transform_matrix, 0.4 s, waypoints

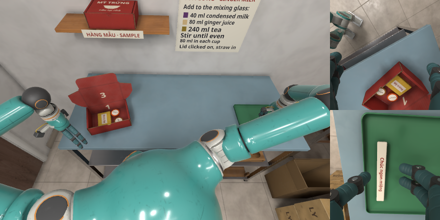R 138 -695 96, 1 0 -100, 95 -31 1, 43, tips 0 -31 145, 12 30 147, -12 30 147. L 394 231 205, -1 0 -100, 84 54 -1, 126, tips 0 75 146, 12 -74 146, -12 -74 147. Base. Camera -65 12 833, 54 -26 -80, -41 -91 2
right matrix: 0.314 0.949 0.011 0.138 0.950 -0.314 0.000 -0.695 0.003 0.011 -1.000 0.096; gripper: 0.043; thumb: 0.000 -0.031 0.145; index: 0.012 0.030 0.147; middle: -0.012 0.030 0.147
left matrix: -0.542 0.841 -0.009 0.394 0.841 0.542 -0.003 0.231 0.002 -0.009 -1.000 0.205; gripper: 0.126; thumb: 0.000 0.075 0.146; index: 0.012 -0.074 0.146; middle: -0.012 -0.074 0.147
base: 0.000 0.000 0.000

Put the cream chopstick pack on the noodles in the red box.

right matrix: 0.410 0.912 0.008 0.117 0.912 -0.410 -0.006 -0.731 -0.002 0.009 -1.000 0.094; index: 0.012 0.029 0.147; middle: -0.012 0.029 0.147
left matrix: -0.542 0.841 -0.009 0.394 0.841 0.542 -0.002 0.231 0.003 -0.008 -1.000 0.205; middle: -0.012 -0.074 0.146
